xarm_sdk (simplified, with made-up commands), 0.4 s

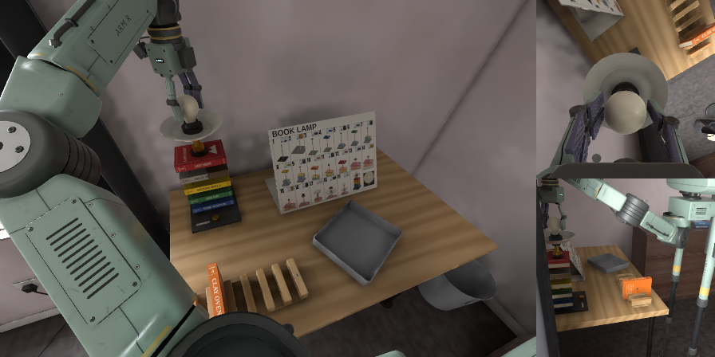R 781 -1 381, 0 0 -100, -83 55 0, 68. Base. Head -20 44. Camera 233 -27 622, 68 -24 -70, -33 -94 0
arm.set_servo_cartesian([780.6, -1.4, 380.9, -179.9, -0.1, -123.6])
arm.set_gripper_position(482)
base.move(0.0, 0.0, 0.0)
head.move(-19.5, 44.1)

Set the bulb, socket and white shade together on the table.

arm.set_servo_cartesian([780.9, -0.7, 380.6, -180.0, 0.0, -155.8])
arm.set_gripper_position(347)
base.move(-0.1, 0.1, 0.0)
head.move(-19.5, 44.0)
